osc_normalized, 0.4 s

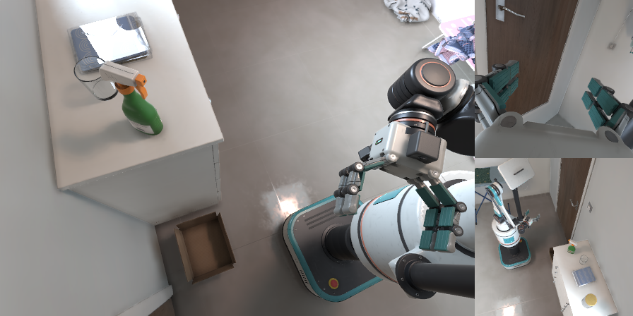R 119 344 1171, -71 70 -7, -70 -71 -3, 120. Camera 183 567 1525, 31 -18 -93, -39 -92 5

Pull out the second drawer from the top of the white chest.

[0.002, -0.001, -0.058, 0.000, 0.000, 0.000, -1.00]
